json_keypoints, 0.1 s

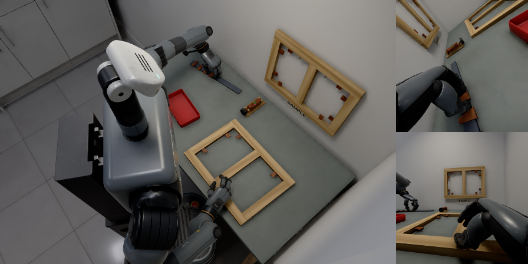R 266 33 42, 16 81 -57, 82 21 52, 25, tips 17 26 123, 25 67 124, 6 68 124, -13 40 67. L 345 629 23, 0 1 -100, -69 73 0, 25, tips 17 -26 123, 25 -68 125, 6 -67 124, -13 -40 67. Base. Camera 170 -385 1226, 4 49 -87, 99 -16 -5
{"right": {"points": [247.5, -63.5, 110.7, 247.9, 28.6, 30.6, 284.9, 38.0, 54.1], "thumb": [17.0, 26.1, 123.1], "index": [25.4, 67.4, 124.3], "middle": [5.6, 67.5, 124.2], "ring": [-13.1, 40.3, 66.9]}, "left": {"points": [345.1, 627.6, 143.1, 330.0, 644.7, 23.2, 360.7, 612.3, 23.0], "thumb": [17.0, -26.2, 123.4], "index": [25.4, -67.5, 124.6], "middle": [5.6, -67.2, 124.4], "ring": [-13.1, -40.3, 67.1]}, "base": [0.0, 0.0, 0.000]}

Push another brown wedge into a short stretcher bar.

{"right": {"points": [247.7, -63.4, 107.9, 245.6, 27.5, 25.4, 287.9, 38.4, 52.4], "thumb": [12.0, 20.1, 124.1], "index": [25.2, 67.6, 124.4], "middle": [5.6, 67.6, 124.2], "ring": [-13.1, 40.3, 67.0]}, "left": {"points": [346.1, 628.1, 142.9, 333.5, 642.5, 23.0, 359.2, 615.5, 22.9], "thumb": [17.0, -30.2, 123.4], "index": [25.4, -62.5, 124.6], "middle": [5.6, -62.2, 124.4], "ring": [-13.1, -40.3, 67.2]}}
